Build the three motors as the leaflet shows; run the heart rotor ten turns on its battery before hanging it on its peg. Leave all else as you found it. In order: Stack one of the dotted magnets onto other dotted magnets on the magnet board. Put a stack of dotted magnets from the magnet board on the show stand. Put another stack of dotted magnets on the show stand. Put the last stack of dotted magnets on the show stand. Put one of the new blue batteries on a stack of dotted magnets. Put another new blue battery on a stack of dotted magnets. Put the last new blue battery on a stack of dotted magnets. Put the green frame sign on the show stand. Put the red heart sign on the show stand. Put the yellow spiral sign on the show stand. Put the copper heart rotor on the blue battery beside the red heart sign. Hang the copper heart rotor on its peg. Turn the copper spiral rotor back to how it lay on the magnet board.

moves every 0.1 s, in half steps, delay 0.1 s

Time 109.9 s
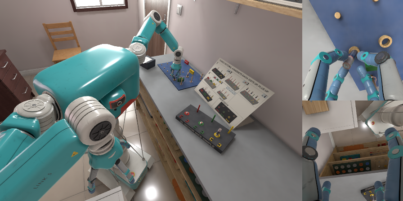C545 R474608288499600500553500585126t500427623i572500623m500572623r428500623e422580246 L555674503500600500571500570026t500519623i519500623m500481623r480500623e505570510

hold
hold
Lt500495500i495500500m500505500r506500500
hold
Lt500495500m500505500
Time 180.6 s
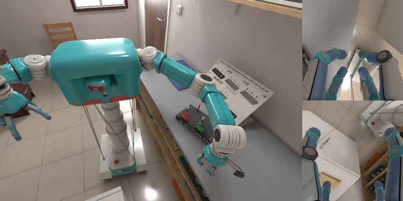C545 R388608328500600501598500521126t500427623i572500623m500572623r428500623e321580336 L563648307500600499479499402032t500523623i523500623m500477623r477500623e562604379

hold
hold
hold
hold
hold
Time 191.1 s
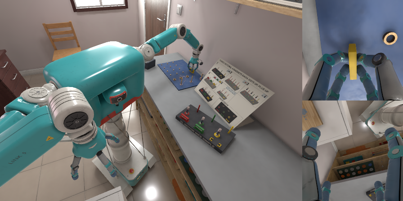C545 R463608294499600500565500576126t500427623i572500623m500572623r428500623e405580260 L598672530500600500468500405016t500515623i515500623m500486623r484500623e545580500

L473424452
L465416444498498501500e430432525
L462414439498496501500
L458420436
L454434429499496503500
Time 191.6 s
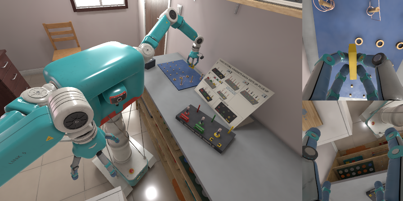C545 R462608294499600500565500576126t500427623i572500623m500572623r428500623e405580260 L590653516501600500470500405016t500515623i515500623m500486623r484500623e530565505

L451448420498496501500
L446464413498496501500
L445480409498496501500
L449492403499496503500
L454496400501494502500
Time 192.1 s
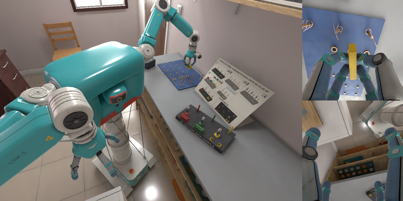C545 R462608294499600500565500576126t500427623i572500623m500572623r428500623e405580260 L575643493501600500473500404016t500515623i515500623m500486623r484500623e516552504

L466498397
L479498393498496501500t500494498i491501496r508501497e524506496
L496498391499494503500i491501496r508501496
L506498392501494502500i491501496r508501496
L515498391501494502500i491501496r508501496
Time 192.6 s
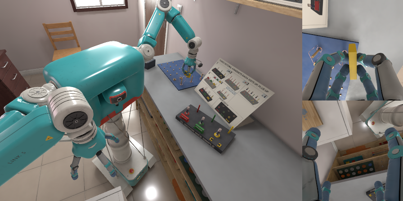C545 R462608294500600500565500576126t500427623i572500623m500572623r428500623e405580260 L570643464499600501478501403016t500515623i515500623m500486623r484500623e520551502

L518498390501496502500t500494497i491501496r507501497
L522498393501496502500i491501496r507501497
L523498392501494502500i491501496r507501497
L522498393503494501500i491501496r508501497
L521498391503496501500i491502496m500507497r508501497
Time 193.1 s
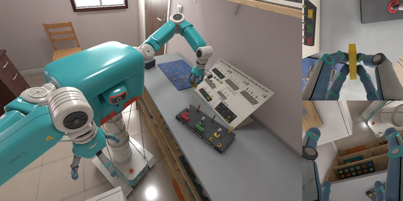C545 R462608294500600500565500576126t500427623i572500623m500572623r428500623e405580260 L576643434498600503482502402016t500515623i515500623m500486623r484500623e544570497

L521498391503496501500i491502496r508502497
L519498391503496501500i491502496r508502496e570572403
L519498391503496501500i491502496r508502496
L520498393503498501500i491502496r508502496
L520498393503498501500i491502496r507502496
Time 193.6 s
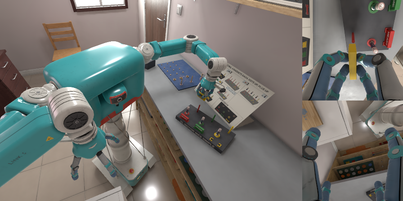C545 R463608294500600500565500576126t500427623i572500623m500572623r428500623e405580260 L582643404496600506486505401016t500515623i515500623m500486623r484500623e565593474

L520498393503496501500i491502496r507502496
L522500393i491502496r507502497
L520504395502496499500i491502496r507502497
L519514398502494499500i491502496r507502497
L519530402i491502496r508502497
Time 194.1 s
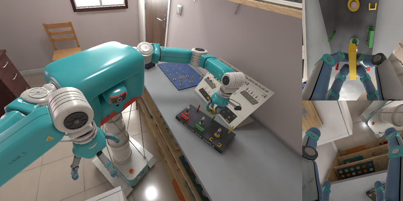C545 R463608294500600500565500576126t500427623i572500623m500572623r428500623e405580260 L589644375494599508490507401016t500515623i515500623m500486623r484500622e572600442

L517550411500498500500i491502496r508502497
L516566424500498500500i491502496r507502497
L512576438500498500500i491502496r507502497
L511576452500498500500i491502496r507502497
L507558466i491502496r507502497
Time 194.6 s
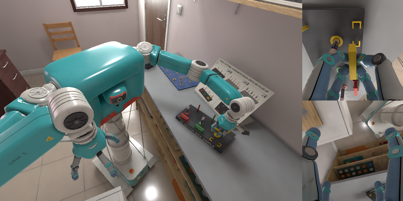C545 R463608294499600500565500576126t500427623i572500623m500572623r428500623e405580260 L593661353492599509492508401016t500515623i515500623m500486623r484500623e566606414

L503536480499498498500i491502496r507502497
L501516491i491502496r507502497
L499502498499500498500i491502496r507502497
Li491502496r507502497
Li491502496r507502497
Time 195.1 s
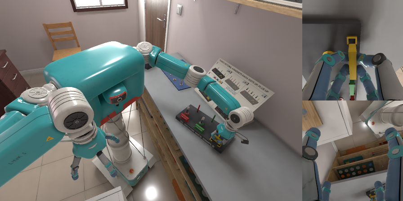C545 R463608294499600500565500576126t500427623i572500623m500572623r428500623e405580260 L594668349493599509493509401016t500515623i515500623m500486623r484500623e561609405

L501498502i491502496r507502497
L503506501498502501500i491502496r507502497
L502512499498506501500i491502496r507502497
L500512500i491502496r507502497
L500510500i491502496r507502497
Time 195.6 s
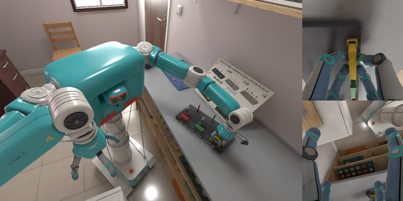C545 R463608294499600500565500576126t500427623i572500623m500572623r428500623e405580260 L595670348493599508491508401016t500515623i515500623m500486623r484500623e560610405

L502504499i491502496r507502497
L502500499497500499500i491502496r507502497
L500500500494500494500i491502496r507502497
L497502503488500491500i491502496r507502497
L496504506488500489500t500494497i491502496r507502497
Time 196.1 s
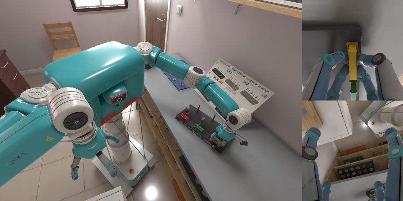C545 R462608294500600500565500576126t500427623i572500623m500572623r428500623e405580260 L595672348495600505491505401016t500515623i515500623m500486623r484500623e561611406

L496504506488500491500i491502496r507502497
Li491502496r507502497
Li491502496r507502497
Li491502496r507502497
Li491502496r507502497
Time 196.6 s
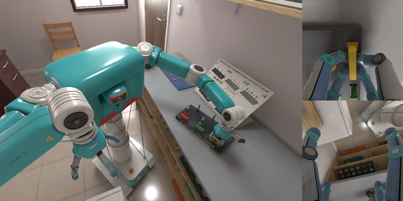C545 R463608294499600500565500576126t500427623i572500623m500572623r428500623e405580260 L595673349500600499491499400016t500515623i515500623m500486623r484500623e564613414

Lt500495498i494502498m500505498r506502498
Lt500498499i498501499m500502499r502501499
Lt500501500i501500500m500499500r499500500
Lt500502500i502500500m500498500r498500500
Lt500503500i503500500m500497500r497500500
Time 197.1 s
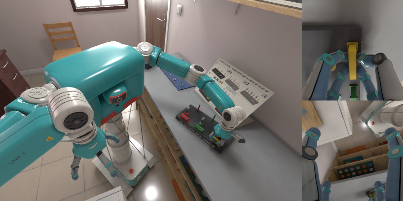C545 R463608294499600500565500576126t500427623i572500623m500572623r428500623e405580260 L595673349500600499491499400018t500516623i516500624m500484623r483500623e564613414

Lt500504500i504500500m500496500r496500500
Lt500506500i507500500m500493500r493500500
Li505500499m500495500r495500500
Lr498500501
Lt500501500i501500500
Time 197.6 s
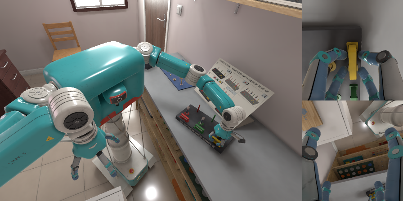C545 R463608294499600500565500576126t500427623i572500623m500572623r428500623e405580260 L595673349500600499491499400031t500522623i522500623m500478623r477500623e564613414

L498496501r501500500
L498486501
L498476501499500498500
L501472502
L501476502
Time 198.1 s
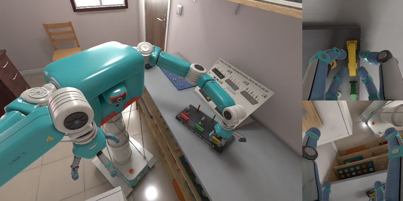C545 R463608294499600500565500576126t500427623i572500623m500572623r428500623e405580260 L595670349501600499491499400032t500523623i523500623m500478623r478500623e565612415

hold
L498494501
hold
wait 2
Le502490499
Le504478499
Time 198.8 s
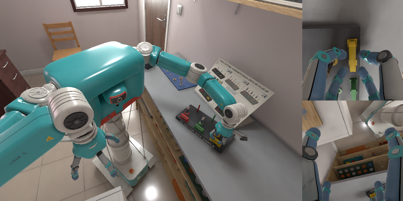C545 R463608294499600500565500576126t500427623i572500623m500572623r428500623e405580260 L595668349501600499491499400032t500523623i523500623m500478623r478500623e565610415

Le505472496
Le504472499
L501496502
hold
hold
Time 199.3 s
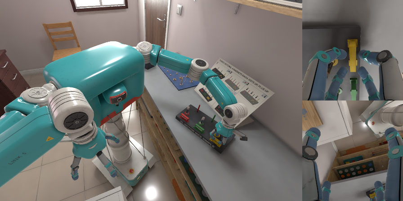C545 R463608294499600500565500576126t500427623i572500623m500572623r428500623e405580260 L595668349501600499491499400032t500523623i523500623m500478623r478500623e566604415

L496486508t500498500i498500500m500502500r501500500e505488509
L495474517500504500500t500495500i494500500m500505500r505500500
L492456537500510500500t500495500
L488448555500514500500t500491496i487500494m500513494r512500495
L485450577500518500500t500498500i498500500m500502500r502500500
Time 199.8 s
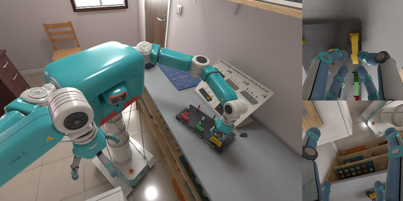C545 R463608294499600500565500576126t500427623i572500623m500572623r428500623e405580260 L594663353501600499487499401025t500519623i519500624m500481624r481500623e568600420

L480462594501522502500
L480478605501526502500
L478490605500528500500i502500501m500498501
L477496608500526500500
L478498605501526502500
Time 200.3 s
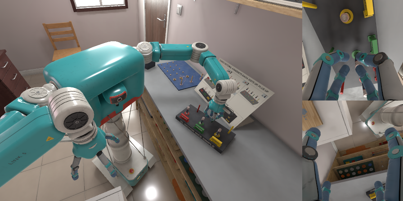C545 R463608294499600500565500576126t500427623i572500623m500572623r428500623e405580260 L589655378501600499466499406021t500517623i517500623m500483623r483500623e572593448

L478498605501526502500
L478496607500526500500
L478496607500526500500
L478498605501526502500
L478498607503528501500
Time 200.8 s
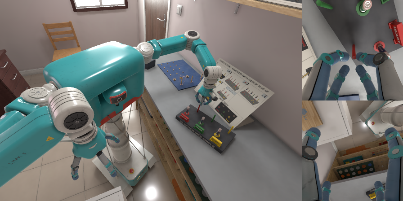C545 R463608294499600500565500576126t500427623i572500623m500572623r428500623e405580260 L582655407501600499444499417021t500517623i517500623m500483623r483500623e564587476

L480496607502526499500
L478496607500526500500
L478498605500526500500
L478498607501526502500
L478498607501526502500
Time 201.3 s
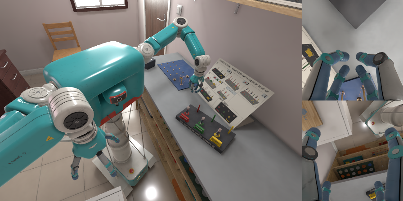C545 R463608294499600500565500576126t500427623i572500623m500572623r428500623e405580260 L576655436501600499425500434021t500517623i517500623m500483623r483500623e547573496

L478498607500528500500e425452535
L478496607502528499500e428460530
L478496607502526499500
L478498605500526500500
L480498600500526500500
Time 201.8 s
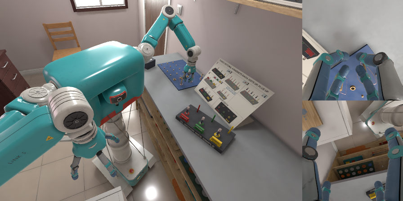C545 R462608294499600500565500576126t500427623i572500623m500572623r428500623e405580260 L570655466500600500411500455021t500517623i517500623m500483623r483500623e526560505

L482500587503522501500
L488508562503516501500
L494514536500510500500
L497510516
L498502505
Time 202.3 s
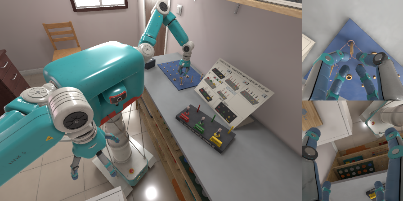C545 R462608294499600500565500576126t500427623i572500623m500572623r428500623e405580260 L566657485500600500404500471021t500517623i517500623m500483623r483500623e517556507

hold
hold
L502510499500508500500
L504520499500514500500
L504524499500510500500
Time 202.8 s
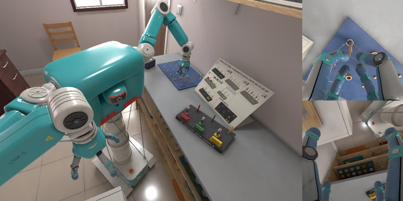C545 R462608294500600500565500576126t500427623i572500623m500572623r428500623e405580260 L566658486500600500403500474021t500517623i517500623m500483623r483500623e517556507

L502522499500504500500
L500520500500502500500
L498516501
L500508500
hold
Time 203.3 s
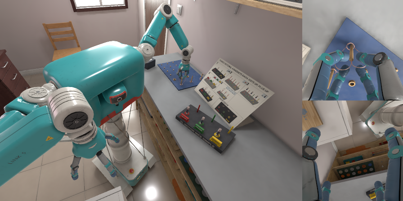C545 R462608294500600500565500576126t500427623i572500623m500572623r428500623e405580260 L567665486500600500402500479021t500517623i517500623m500483623r483500623e522559506

L498498501
hold
Lt500495500i495500500m500505500r504500500
Lr505500500
Lt500494500i494500500m500506500
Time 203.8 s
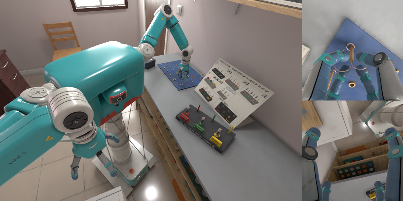C545 R462608294500600500565500576126t500427623i572500623m500572623r428500623e405580260 L567665486500600500402500479020t500516623i516500623m500484623r483500623e522559506

Lt500495500i494500500m500506500r505500500
Lt500498499i497500499m500503499r503500499
Lt500498499i497500498m500503498r503500499
Lt500498499i497500499m500503499
hold
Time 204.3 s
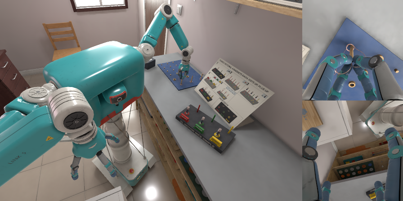C545 R462608294499600500565500576126t500427623i572500623m500572623r428500623e405580260 L567665486500600500402500479006t500510623i509500623m500490623r490500623e522559506

Li498500500
Lm500502499
Lr501500500
L500496500
L500490500
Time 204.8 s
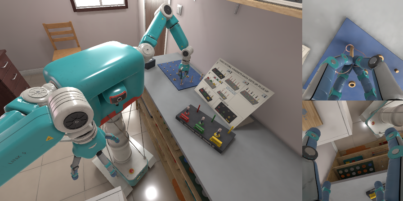C545 R462608294499600500565500576126t500427623i572500623m500572623r428500623e405580260 L567665486500600500402500479004t500509623i508500623m500491623r490500622e522559506

L500482500
L498478501
L498474501e481498507
L500472500
L502472499t500500501i501500500m500500501r501500500
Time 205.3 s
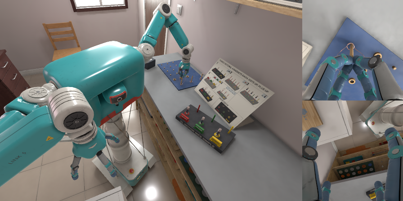C545 R463608294499600500565500576126t500427623i572500623m500572623r428500623e405580260 L567661486500600500402500479004t500509623i508500623m500492623r491500623e519558507

L500482500
L500492500
hold
hold
L499492509i499500500
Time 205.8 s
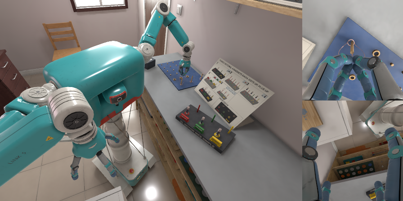C545 R462608294499600500565500576126t500427623i572500623m500572623r428500623e405580260 L567657485500600500402500479005t500509624i509500623m500491624r491500623e517557507

L497488522
L494486544t500500499
L492490562
L491506577m500500499
L491526582
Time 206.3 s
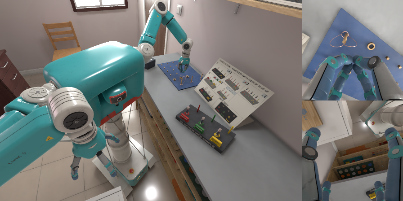C545 R462608294499600500565500576126t500427623i572500623m500572623r428500623e405580260 L566655494500600500402500479005t500509623i509500623m500491624r491500623e513556508

L494552572
L495572557
L495574546502500499500
L496566536
L497554522e534530501
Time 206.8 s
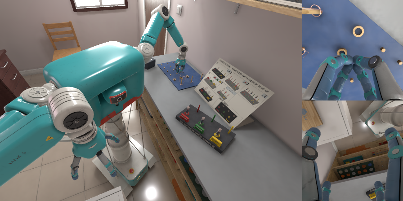C545 R463608294500600500565500576126t500427623i572500623m500572623r428500623e405580260 L564670512500600500402500479005t500509623i509500623m500491623r491500623e518562509

L498544513e527526499
L498534507
L499526503
L500512500
hold
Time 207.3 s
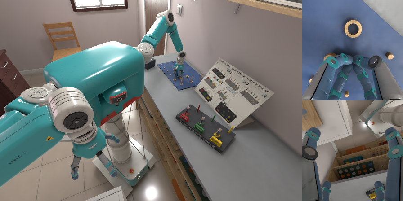C545 R462608294500600500565500576126t500427623i572500623m500572623r428500623e405580260 L564683515500600500402500479005t500509623i509500623m500491623r491500623e526568509

L499500503
hold
hold
hold
hold
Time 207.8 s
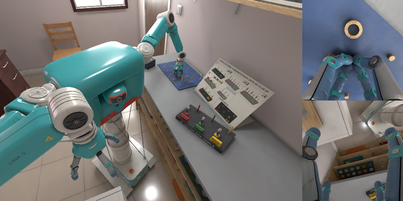C545 R462608294500600500565500576126t500427623i572500623m500572623r428500623e405580260 L564683515500600500402500479005t500509623i509500623m500491623r491500623e527568508

L500482500
L499462498t500505500i506500500m500495500r495500500
L499444485t500508500i509500500m500492500r492500500
L501430472i508500500
L503420461
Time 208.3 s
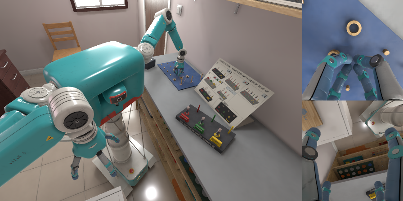C545 R462608294499600500565500576126t500427623i572500623m500572623r428500623e405580260 L564676514500600500402500479012t500513623i512500623m500488623r488500623e521564509

L505416454
L506426439
L508444425
L507472419498500501500e503496497
L507496423
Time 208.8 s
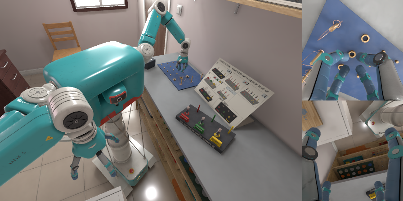C545 R462608294500600500565500576126t500427623i572500623m500572623r428500623e405580260 L565656499500600501402500479021t500517623i517500623m500483623r483500623e512556508

L507508440
L503512465
L500506483
hold
hold
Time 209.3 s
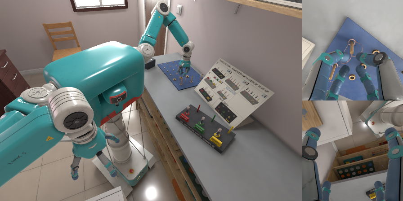C545 R463608294499600500565500576126t500427623i572500623m500572623r428500623e405580260 L567657485500600500402500479021t500517623i517500623m500483623r483500623e517557507

L501500502500488500500
L501500502500476500500
L500498500500470500500
L498496501500468500500
L498498501500468500500
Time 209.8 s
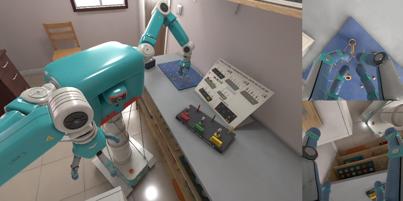C545 R462608294499600500565500576126t500427623i572500623m500572623r428500623e405580260 L567658485500600500406500465021t500517623i517500623m500483623r483500623e517557507

L500498500500468500500
L500498500500466500500
L500498500500466500500
L500498500500472500500
L500498500500478500500
